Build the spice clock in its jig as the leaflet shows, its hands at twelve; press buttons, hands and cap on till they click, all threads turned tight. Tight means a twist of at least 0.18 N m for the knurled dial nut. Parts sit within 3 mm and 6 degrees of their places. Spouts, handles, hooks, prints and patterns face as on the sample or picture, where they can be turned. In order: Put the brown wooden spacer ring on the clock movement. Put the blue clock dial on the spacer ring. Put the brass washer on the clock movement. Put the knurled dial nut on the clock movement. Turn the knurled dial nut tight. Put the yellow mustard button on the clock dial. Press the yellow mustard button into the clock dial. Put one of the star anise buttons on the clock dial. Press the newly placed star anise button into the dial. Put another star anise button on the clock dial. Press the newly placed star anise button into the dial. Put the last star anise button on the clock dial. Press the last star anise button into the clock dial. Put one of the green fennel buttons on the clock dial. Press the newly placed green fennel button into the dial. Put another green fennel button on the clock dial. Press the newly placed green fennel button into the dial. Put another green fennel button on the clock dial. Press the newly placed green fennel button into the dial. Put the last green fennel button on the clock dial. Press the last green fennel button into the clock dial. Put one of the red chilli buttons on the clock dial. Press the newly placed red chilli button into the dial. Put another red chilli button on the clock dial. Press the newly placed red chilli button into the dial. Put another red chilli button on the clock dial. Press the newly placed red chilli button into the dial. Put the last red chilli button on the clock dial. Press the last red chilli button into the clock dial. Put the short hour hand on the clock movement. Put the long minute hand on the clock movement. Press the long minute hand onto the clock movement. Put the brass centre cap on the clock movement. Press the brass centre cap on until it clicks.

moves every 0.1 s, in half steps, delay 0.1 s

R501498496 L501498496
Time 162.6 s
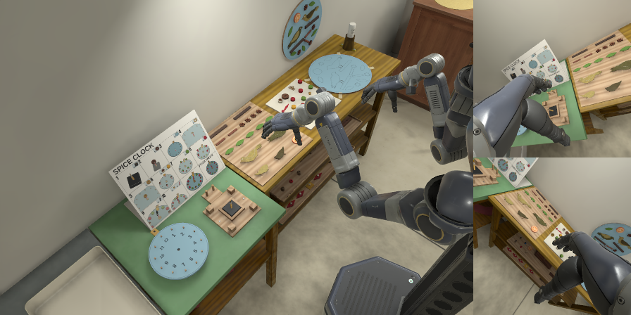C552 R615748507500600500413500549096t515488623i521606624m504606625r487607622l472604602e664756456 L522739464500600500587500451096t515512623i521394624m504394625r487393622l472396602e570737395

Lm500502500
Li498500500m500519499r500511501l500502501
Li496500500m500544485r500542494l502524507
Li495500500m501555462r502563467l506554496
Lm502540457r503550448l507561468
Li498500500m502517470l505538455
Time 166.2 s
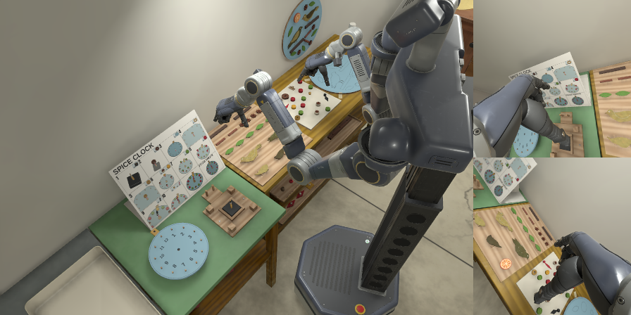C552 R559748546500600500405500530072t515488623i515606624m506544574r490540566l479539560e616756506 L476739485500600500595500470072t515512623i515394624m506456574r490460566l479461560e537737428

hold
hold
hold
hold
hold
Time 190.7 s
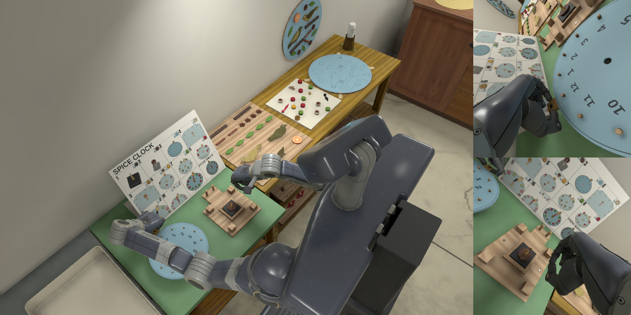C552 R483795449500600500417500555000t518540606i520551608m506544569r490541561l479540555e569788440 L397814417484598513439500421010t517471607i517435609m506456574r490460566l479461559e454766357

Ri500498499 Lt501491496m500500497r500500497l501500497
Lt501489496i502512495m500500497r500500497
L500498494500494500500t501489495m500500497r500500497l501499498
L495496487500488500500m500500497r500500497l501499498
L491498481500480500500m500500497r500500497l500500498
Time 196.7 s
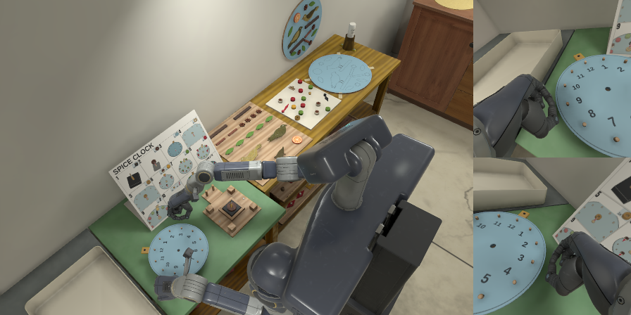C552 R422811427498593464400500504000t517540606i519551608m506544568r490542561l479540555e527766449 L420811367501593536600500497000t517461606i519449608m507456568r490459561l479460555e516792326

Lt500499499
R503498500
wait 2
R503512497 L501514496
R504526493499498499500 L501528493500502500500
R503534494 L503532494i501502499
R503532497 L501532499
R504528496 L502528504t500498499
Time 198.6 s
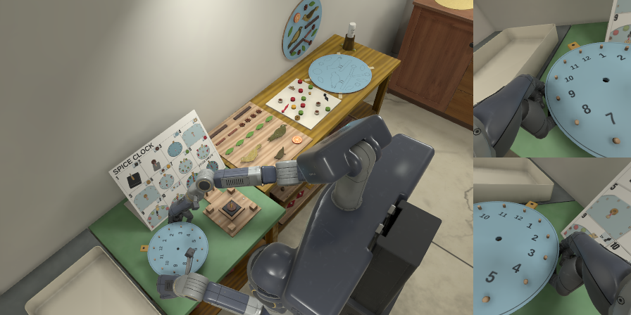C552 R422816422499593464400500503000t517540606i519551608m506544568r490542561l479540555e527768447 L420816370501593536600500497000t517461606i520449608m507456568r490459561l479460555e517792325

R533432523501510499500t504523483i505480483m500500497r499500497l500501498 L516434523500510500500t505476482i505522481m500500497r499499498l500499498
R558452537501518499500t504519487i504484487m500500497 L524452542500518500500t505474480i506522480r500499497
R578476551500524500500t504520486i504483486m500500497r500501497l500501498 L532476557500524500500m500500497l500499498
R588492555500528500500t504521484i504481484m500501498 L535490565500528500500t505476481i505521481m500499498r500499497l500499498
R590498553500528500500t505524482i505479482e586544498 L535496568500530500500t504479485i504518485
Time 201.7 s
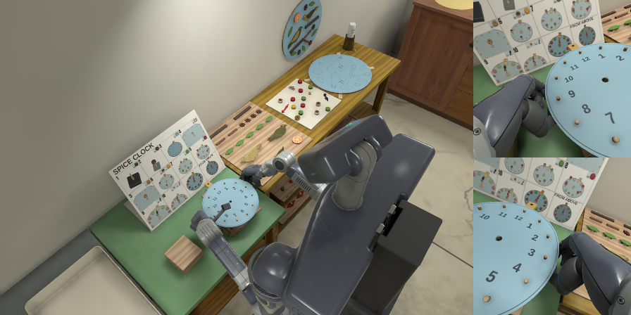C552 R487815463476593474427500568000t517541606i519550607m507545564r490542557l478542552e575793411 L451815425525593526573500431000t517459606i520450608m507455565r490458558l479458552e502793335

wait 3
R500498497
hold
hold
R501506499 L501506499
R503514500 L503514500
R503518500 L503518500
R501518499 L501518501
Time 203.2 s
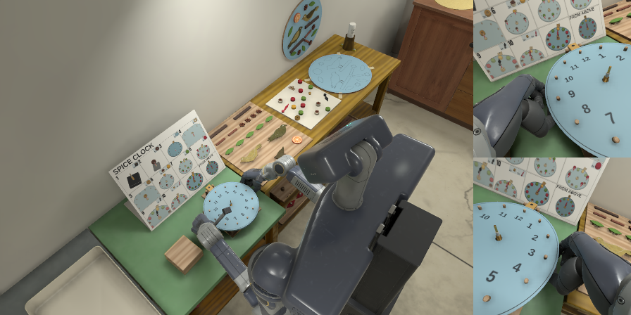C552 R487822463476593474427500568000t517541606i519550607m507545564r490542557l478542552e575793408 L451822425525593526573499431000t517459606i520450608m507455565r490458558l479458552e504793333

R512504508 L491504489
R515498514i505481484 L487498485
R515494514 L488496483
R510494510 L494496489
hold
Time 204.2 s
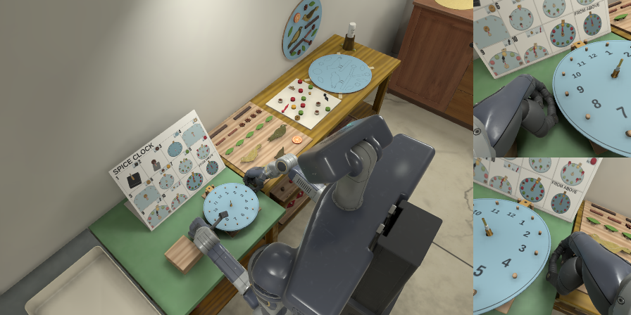C552 R490823466476594474427500568000t517541606i519550607m507545564r490543557l478542552e575793408 L449823422525593526573500431000t517459606i520450607m507455563r490457556l478458551e504793333

Rt502510492i502491493m500501497r500501498l500501498 Lt502494495i502505496r499499498
R501496499t502506495i502495496r500501498l500501498 L501494499t501499498i501501499m500499497r499499498l500499498
R501478499t501501498i501500499m500501498r499501498 L501474499t500501499i499498500m500500501r500500499l499500500
R501460499t500499499i499502500m500500501r499500500l501499501 L500450500m500501504r500501502l501501502
R501452499m500498504r500499503l501498503 L501440499i499499500m500501506r500502504l501502504
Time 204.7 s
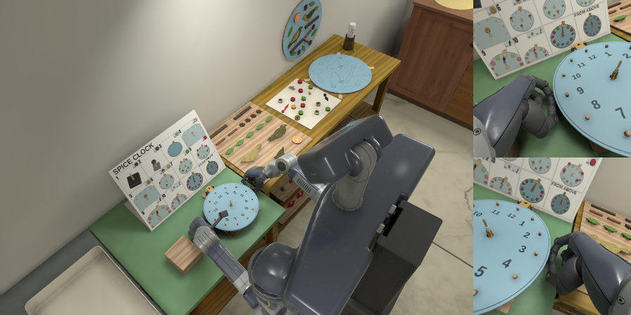C552 R490821466476594474427500568000t518541605i523550606m507546559r490544554l477543548e575793409 L449821422525593526573500431000t517460605i521449607m507454560r490456554l477457549e504793333

R501452499t500499500m500498506r500498504l501498504 L501442499t501496497i501504497m500501505r500502505l502502504
R501458499t501504497i501496497m500498506r500498505l501498504 L501452499t503485490i504514490m500501504l501501503
R501464499t502515490i503486490r500499503l501499503 L500462500t504478482i505520482m500500501r500500501l500500501
R501470499t504523482i505480482m500500501r500500501l501500501e507498528 L501470499t504481486i505517486m500500497r500499497l500499498
R501476499t504520486i504482486m500500497r500501497l500501498e507498525 L501476499t503486490i504513490m500500497r500499497
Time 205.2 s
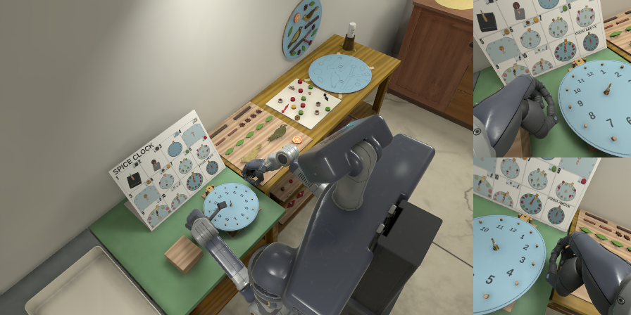C552 R490809466476594474427500568000t517540604i520551606m507544566r490541559l478540553e575793415 L449807422525593526573500431000t517459604i520449606m507456567r490458559l478459554e500793337

R501486499t503515489i504487490r500501497 L503486500t502490493i503509493m500500497l500499498
R500494497t502511492i503491493m500500497l500501498 Lt501495496i502505496m500500497r500499498l500499498
Rt501506496i502495497m500500497r500501498l500501498 L501498499t501500499i502501499r500499498
Rt501501498i501499499r500501498 Lt500503501i500497501m500499498r500499498l500499498
Rt500497501i500503502m500501498r500501498l500501498 Lt500503501i498497502m500499501r500500501l501500501 B500499501
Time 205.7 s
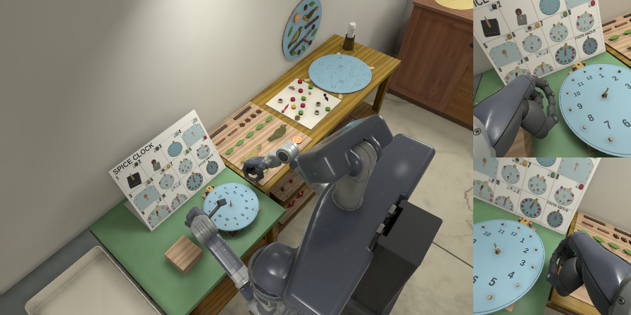C552 R490806466476594474427500568000t517541604i520551605m507544562r490543556l478542551e576793418 L449804422525593526573500431000t517459603i522449605m507456562r490457555l478458550e499793338

Rt500497501m500501501r500500501l501500501 Lm500500504r500501503l501501503 B499494506
Ri499502501m500500504r500499503l501499503 Lt501491495i501509494m500501505r500502504l501502504 B497485516
Rt502510494i502491494m500500505r500498504l501498504 Lt500502502i499499501m499501512r500503510l501503509 B494474527
Rt504520486i504481485 Lt499501502i500498502 B492463538
Rt504524482i506479482m500500501r499500500l501500500 Lt500502503 B491454547
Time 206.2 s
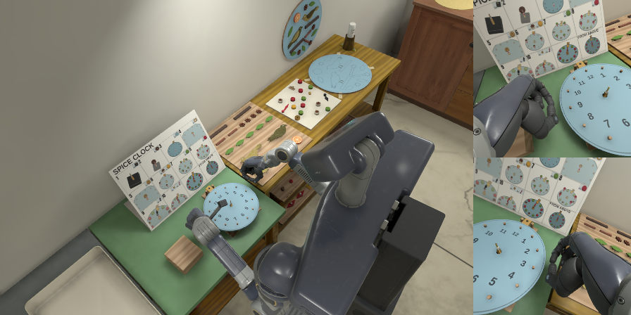C552 R489806467477594473424500565000t517540604i519552606m507544565r490542558l478541552e578793423 L450804421524593527576500435000t517460603i519449606m507457568r490459560l479460555e505793339

Rt504520485i505483486m500500497r500501497l500501498 Lt500499501 B490447555
Rt503516489i504486490 Lt500498501 B490442561
Rt502512492i503490493l500501498 Lt500497500 B489438565
Rt501507495i502494496m500501497r500501498l500501498 Lt501493496i501505496m500500499r500500499l500500499 B489436567
Rt500502498i501498499r500501498 Lt503483488i503514488m500500497r500500497l500500497 B489437566
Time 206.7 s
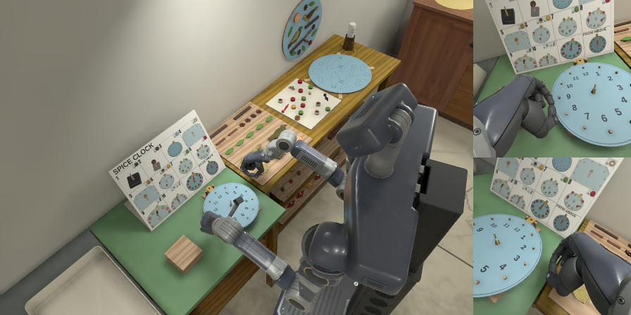C552 R490806472483594469412500547000t517541604i520551606m507544563r490542556l478542551e586793448 L462804418517593532588500453000t517460606i519446608m506456575r490460566l479461560e532793350

Rt500497500i501502501m500501498r500501498l500501498 Lt505477480i505521480l501500497 B490439564
Rm500500502r499500500l500500501 Lt504481485i504517486m500500497r500500497l501499497 B490443560
Ri500502501m500499504r500499503l501499503 Lt503485489i503513490m500500497r500500497l501499497 B491449554
Rt501510495i501491495m500499506r500499505l501498504 L500500497t502490492i502509493m500500497r500500497 B492457546
Rt504520487i504482486m500499504r500499503 Lt502495495i502505496m500500497r500500497l500500498 B493465536
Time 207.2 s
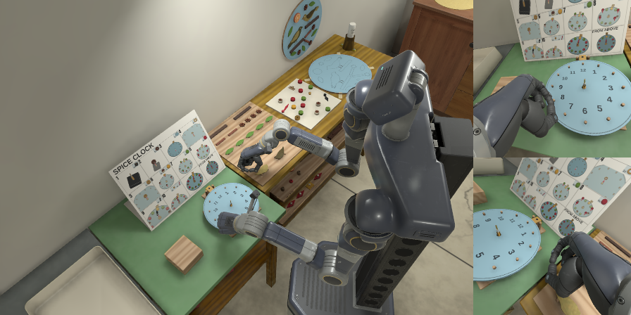C552 R489806477491593466403500525000t517538604i520553607m507545563r490543555l478542550e587793476 L474804419509593535597500475000t517457605i519447606m506456570r490460562l479460556e558793369

Rt500499502i500503502m499499510r500498509l501498508 Lt501499498i501501499m500500497r500499497l500500498 B495475526
Lt500504501i499496502m500500497l500500498 B497486515
Lm501500497r500499498l500499498
Rt500500501 Lr499498499l500499499
Rt500499500i500501500 Lt501493496i501507496m500500501r499499501l500500501
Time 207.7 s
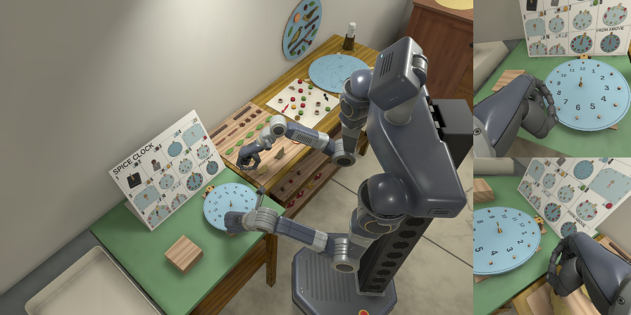C552 R488806479494593465401500516000t517539605i520554608m506543574r490540566l479539559e586793486 L478804420506593535599500483000t517460605i520445607m506456566r490459558l479460552e567793377

Rt501509494i501491494m500500498r500500498l500500498 Lt503482488i504517488
Rt503519486i504482486m501500497r500500497 Lt504476482i505522482m500499500r500499500l500500501
Rt504523482i505479482m501500497r500500497l500500497 Lt504480486i505519486m500500497r500499497l500499498
Rt504519486i505483486m500500497r500500497l501500497 Lt503484489i504516489m500500497
Rt503515489i504487489m500500497r500500497 Lt502489493i503511493m500500497
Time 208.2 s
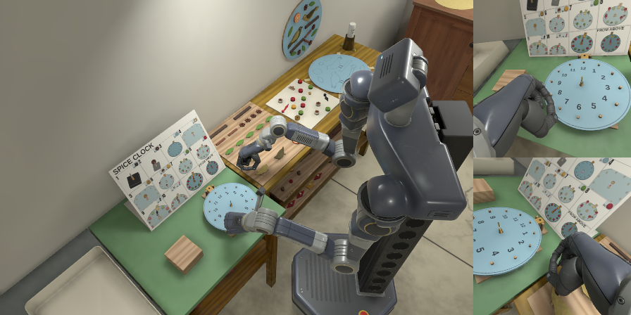C552 R488806479494594465401500517000t517542604i519551606m507543571r490540564l479539558e586793486 L478804419506593535599500483000t517457603i519448605m507456565r490458558l478459553e567793377

Rt502511492i503490492m500500497r500500497l501501498 Lt502494496i502507496m500499497r500499498l500499498
Rt502506496i502494496m500500497r500500497l500500498 Lt501499499i501502499r500499498
R507500510t501504497i502496497 L497496494499504501500t500500499i500500499m500500499l500500499
R518500536503504500500t500498499i500502499m500500501r500500501l501500501 L481488480496514502500t499505501i497495501m500501504r500502502l500501501
R529502563503508500500t499489502i496511502m500500506r500500504l500500503 L468482470493524502500t499511503i498489502m500502508r500502506l501502505
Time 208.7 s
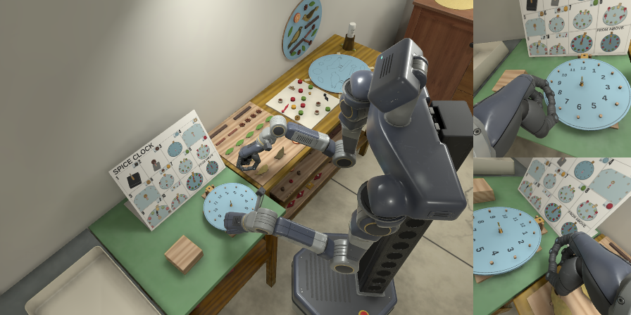C552 R488806480494594465401500516000t518542604i523551606m507543567r490540559l479540554e587793485 L478804419507593535598500482000t518458604i521447606m506455561r490457554l478458550e566793377

R536504582503512500500t499485504i496515503m500500506 L468482470493532502500t500514502i498486502m500501511r500502510l501503509
R542504593504514498500t500488503m500500505 L471484473492534503500t500510501i498490501m500500509r500501508l501502507
R545504599507518498500t500495501i499505501r500500502l500500502 L473484473492532503500t500504500i498496500
R545504599508520497500r500500502 L475482474492532503500i499500500r500500502l501500502
R546504597508520497500t500501500i500499500r500500502l500500502 L475482474492534506500t500499500i500501500r500500502
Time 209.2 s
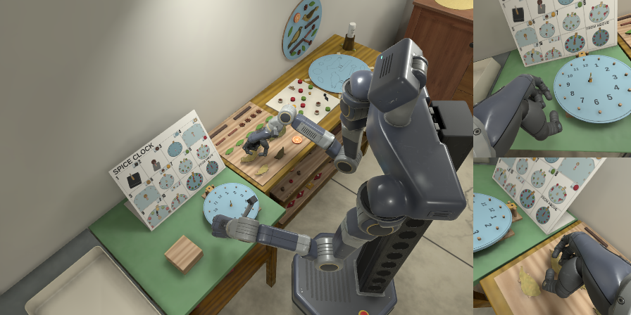C552 R498807503491595470404500529012t517527606i518566608m507543574r490540564l479540557e589793478 L469799411513596525589500455012t517472606i518433608m506457573r490460564l478461558e551789377

R545504599508520497500 L475484474493534507500i500502500
R543506597507520495500t500501500 L475484474493534507500
R543506597507520495500t500501500i499499500 L475484474492534506500t500499500
R543504597508522497500t500501500 L473484473495532506500
R543504597508522497500t500501500 L473484473495532506500i500501500
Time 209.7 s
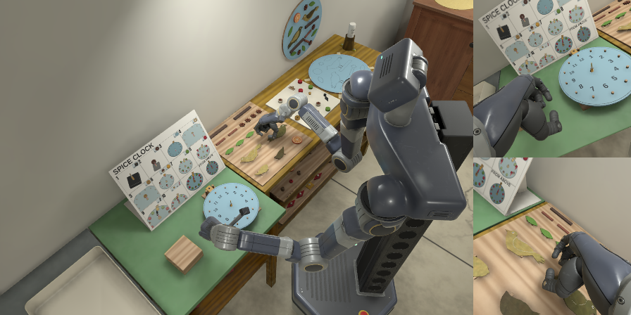C552 R510809530489597478411500546011t517528606i518565608m507543574r490540566l479539559e588793481 L462795403514598514570500429011t517471606i518435608m507456574r490460566l479461560e537783375

R543504597508520494500t500501500i500499500e500496541 L475484474495532509500t500499500
R545504599508520494500t500501500e503496547 L475484474495532509500
R545504599507520495500e502494545 L475484474495534509500
R543504597507520495500e502492545 L476484473495534509500
R543504597507522495500 L476484473498532509500
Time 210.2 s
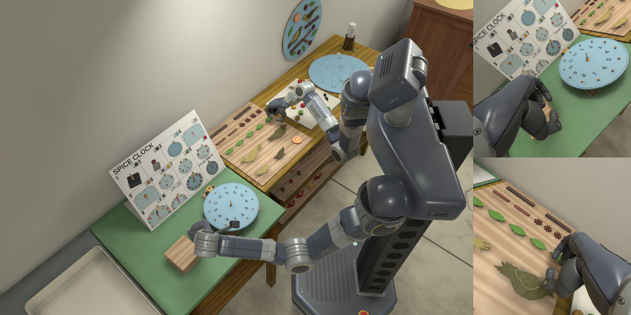C552 R522811558490599487422500563009t517530607i518564608m507543574r490540566l479539559e588792491 L454791396510599505545500410009t517470606i518436608m507456574r490460566l479461560e526774370

R543504597505522494500 L475484471498532509500
R542504596505520494500 L475484471498534509500
R542504596508520494500 L475484471499532510500
R543504597507522493500 L473484470500526508500
R543504597505522494500 L476486473500520506500
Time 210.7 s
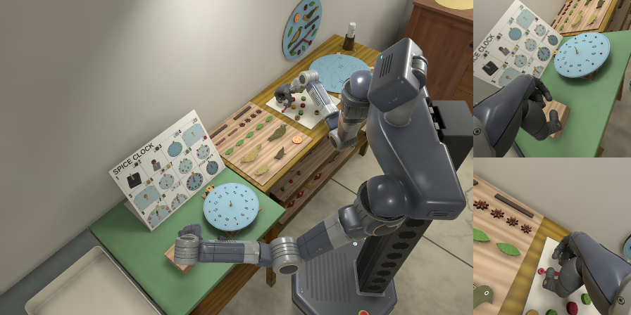C552 R534812586493600494436500577009t517530607i518564608m507543574r490540566l479539559e588788505 L446787388502600500514500401009t517470606i518436608m507456574r490460566l479461560e516762365

R543504597505520494500e505472556 L488490483
R542504596505518494500e505468559 L498496496499502501500
R542504596505516494500e499462559
R539502588504514496500e498460555
R531502570503510497500
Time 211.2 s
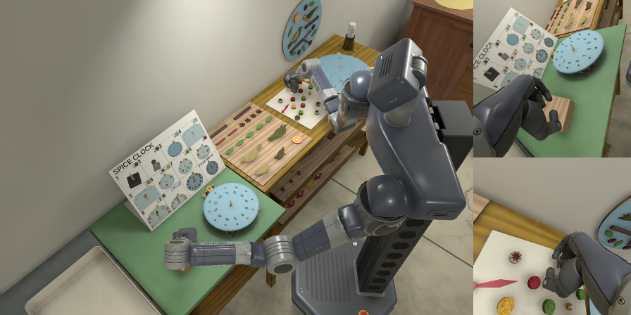C552 R546814613498600498451501587009t517530607i518564608m507543574r490540566l479539559e588780522 L442785385500600500505500400009t517470606i518436608m507456574r490460566l479461560e512756364

R520500546 L503500497
R509498519503502500500
hold
hold
hold
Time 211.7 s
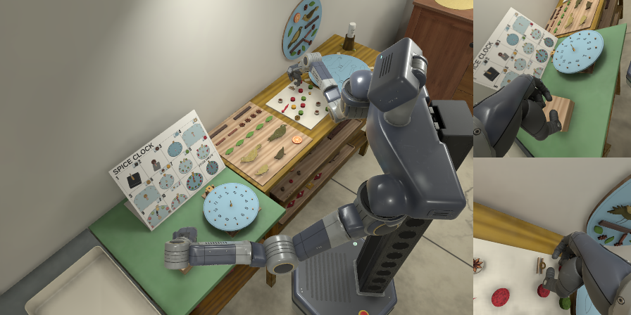C552 R550814624500600500456500590009t517530607i518564608m507543574r490540566l479539559e588774529 L442785385500600500505500400009t517470606i518436608m507456574r490460566l479461560e512756363

hold
R500514497
R497530497
R498534496
R500526497
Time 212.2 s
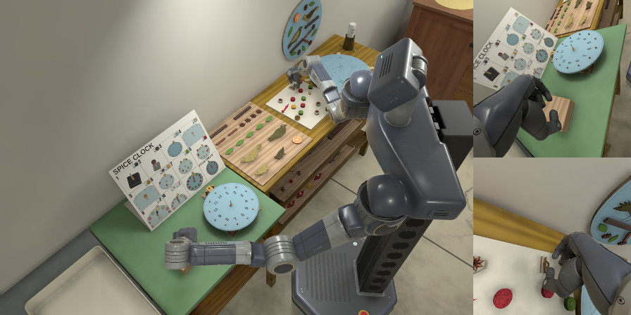C552 R550819624500600500456500590009t517530607i518564608m507543574r490540566l479539559e587774529 L442785385500600500505500400009t517470606i518436608m507456574r490460566l479461560e512756364

R501516499
R501506499501500499500
R501502499
hold
hold
Rt500504500i500496500
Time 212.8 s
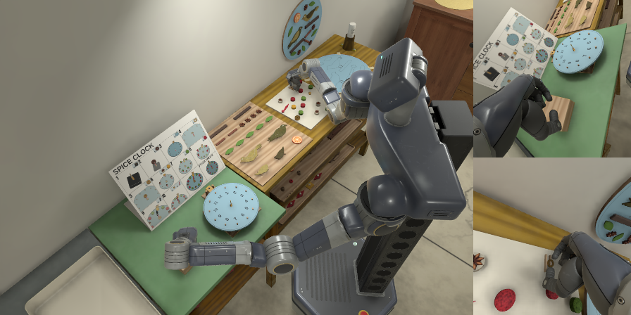C552 R550822624500600500456500590009t517530607i518564608m507543574r490540566l479539559e587775528 L442785384500600500505500400009t517470606i518436608m507456574r490460566l479461560e512756364

Ri500495500
Rt500504500
Ri500495501
Rt500502500
Rt500498499i500499500
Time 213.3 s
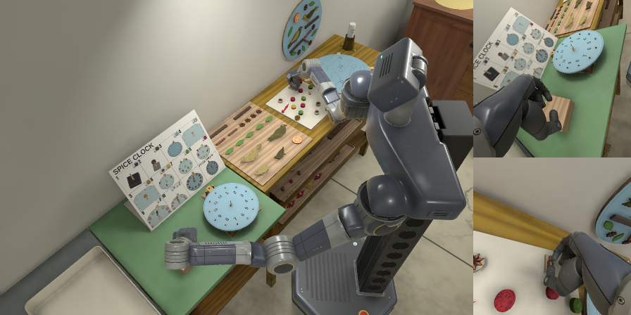C552 R550822624500600500456500590002t517534607i518559608m507543574r490540566l479539559e587775528 L442785385500600500505500400009t517470606i518436608m507456574r490460566l479461560e512756364

Rt500501498i500498498m500500499r500500499l500500499
Rt501502498i501497498m500500497r500500497l500500497
Rt501504498i501496498
Rm500500497r500500497
Rm500500497r500500497l501501498
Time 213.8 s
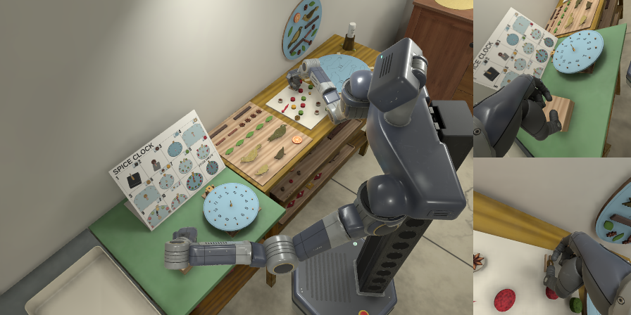C552 R550822624500600500456500590003t518533606i519558607m507543571r490540563l478540556e587775528 L442785385500600500505500400009t517470606i518436608m507456574r490460566l479461560e512756364

Rm500500497l501501498
Rm500500497r500500497l501501498
Rm500500497r500501498l500500498
R503494497
R501488496m500501498r499501499l500501498
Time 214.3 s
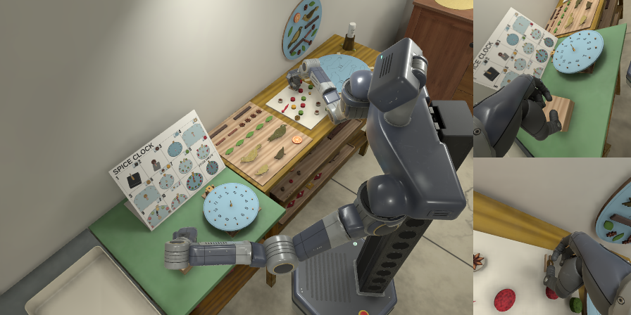C552 R550822624500600500456500590003t518533606i519558607m507543567r491540559l479541553e587775528 L442785385500600500505500400009t517470606i518436608m507456574r490460566l479461560e512756364

R501480499
R500476494
R490478472m500500499r500501499
R478484444
R466488419
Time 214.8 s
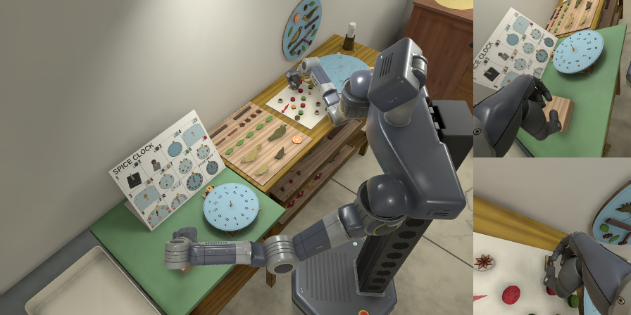C552 R548818620501600500456500590003t518534606i519559608m507544565r490542558l479542552e587776526 L442785385500600500505500400009t517470606i518436608m507456574r490460566l479461560e512756364

R459490403
R459490397
R458490398
R458492398e501526441
R458492398
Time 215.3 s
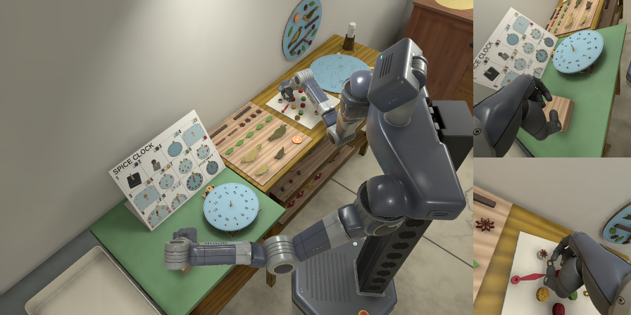C552 R537815594500600501456499590003t518534606i519559608m507544564r490542557l479542552e586787508 L442785384500600500505500400009t517470606i518436608m507456574r490460566l479461560e512756364

R458490398
R458492398
R458492398
R458492398
R458492398
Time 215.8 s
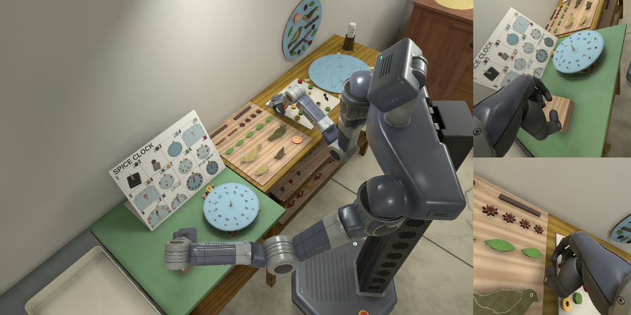C552 R524813566500600501456500590003t518534606i519559608m507544564r490542557l479542552e586792492 L442785384500600500505500400009t517470606i518436608m507456574r490460566l479461560e512756364

R459492400
R458492398
R458492398
R459492400
R459492400
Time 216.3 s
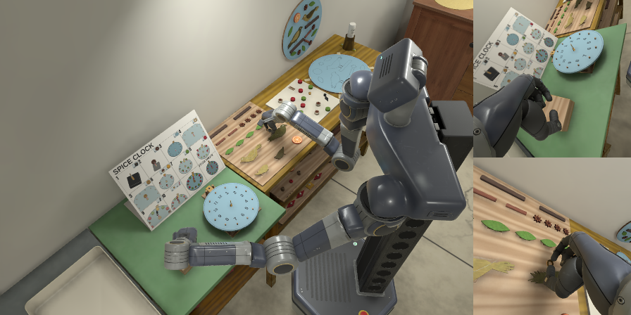C552 R512811537500600501456500590003t518534606i519559608m507544564r490542557l479542552e587793482 L442785384500600500505500400009t517470606i518436608m507456574r490460566l479461560e512756364

R459490400
R456490400
R456492400t499503499e466494548
R459492400e453492554
R461492401e438488549
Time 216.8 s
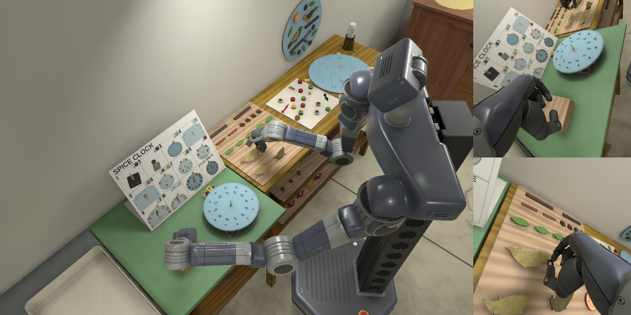C552 R500809510500600501456499590003t518534606i519558608m507544564r490542557l479542552e584793488 L442785384500600500505500400009t517470606i518436608m507456574r490460566l479461560e512756364

R458492398e422482540
R456492400e413478526
R456490400e410474509
R459490400e409470492
R459490400e411468478
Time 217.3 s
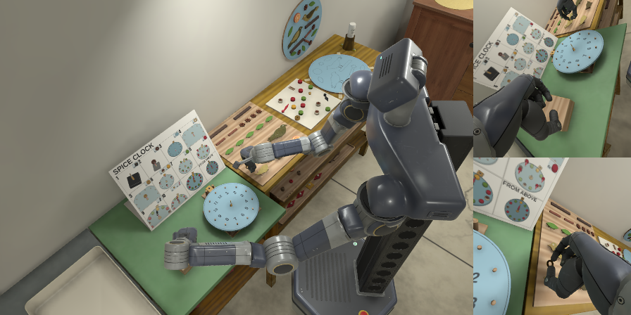C552 R488807482501600501456499590003t517533607i519558608m507544564r490542557l479542552e563788496 L442785384500600500505500400009t517470606i518436608m507456574r490460566l479461560e512756364

R458490398e416468464
R458490398e422464452
R459492400e431462445
R462494405e441460440
R470498423
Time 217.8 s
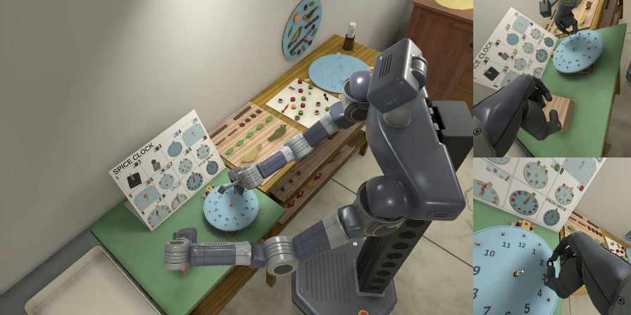C552 R476805454501600501456499590003t517533607i519558608m507544564r490542557l479542552e540778485 L442785384500600500505500400009t517470606i518436608m507456574r490460566l479461560e512756364

R478500444
R490500472
R498500493t501503498i500497499
Rm500500501l500499501
Rt500502499i500498499m500500502r500500501l500499502
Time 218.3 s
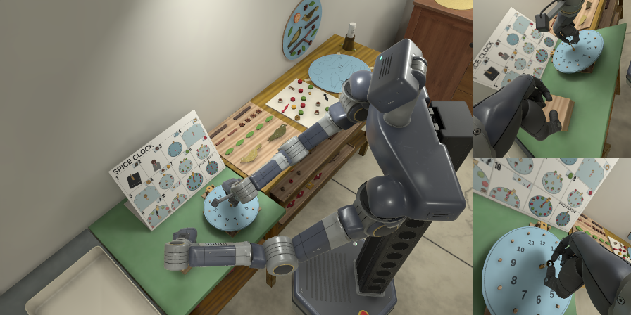C552 R471805443501600501456500590003t517533606i518558608m507544564r490542557l479542552e534772476 L442785384500600500505500400009t517470606i518436608m507456574r490460566l479461560e512756364

R503498503499500501500r500500502
Rm500500502
R503500503r500500502l501500501
R503500506
R503500506
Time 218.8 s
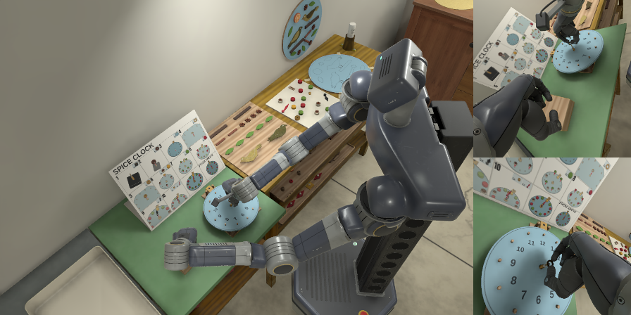C552 R472805444500600500456500590003t517534606i518558608m507544567r490542560l479541554e534773476 L442785384500600500505500400009t517470606i518436608m507456574r490460566l479461560e512756364

R502502504499500501500
R503508503
R503516503
R501522501
R501522501
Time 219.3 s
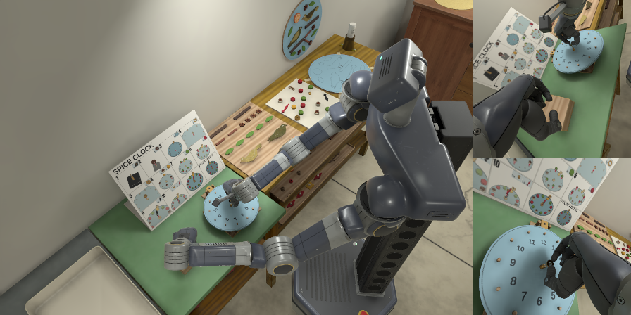C552 R472808444500600499456500590003t517534606i518558608m507544567r490542560l479541554e535774477 L442785384500600500505500400009t517470606i518436608m507456574r490460566l479461560e512756364

R501518501
R503514500
R503512500
R501510501
R501508501
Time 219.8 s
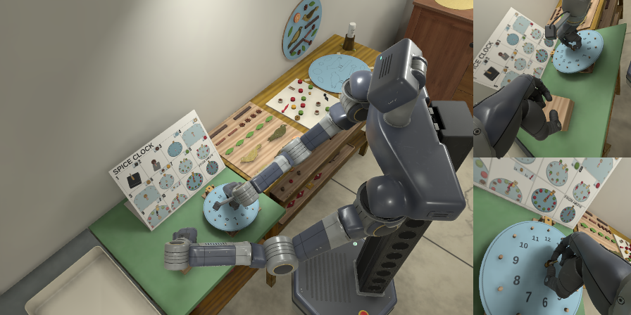C552 R471812444500600500456500590003t517534606i518558608m507544567r490542560l479541554e536775476 L442785384500600500505500400009t517470606i518436608m507456574r490460566l479461560e512756364

R503508500
R503508500
R503506503
R503502503t500501499i500499499
Rt500501500i500499500
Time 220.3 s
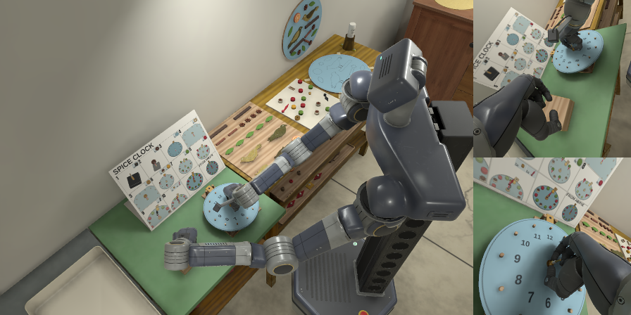C552 R472815444500600499456500590003t517534606i518558608m507544567r490542560l479541554e537776476 L442785384500600500505500400009t517470606i518436608m507456574r490460566l479461560e512756364

Rt500498500i500502500
Rt500497500i500503500
Ri499504500m500500501l500500501
Rt500499500m500499504r500499503l500499502
Rm500499505r500498503l500498503
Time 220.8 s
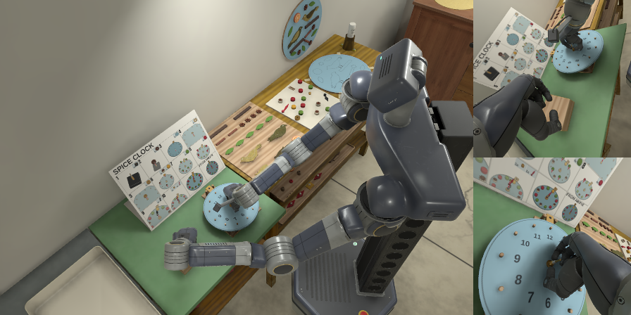C552 R472815444500600499456500590007t517531606i518562608m507544568r490542561l479541555e537776476 L442785384500600500505500400009t517470606i518436608m507456574r490460566l479461560e512756364

Rm500500505r500498503
Rr500500502l500500502
Rr500500502l500500502
Rr500500502
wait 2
R503500503m499500501
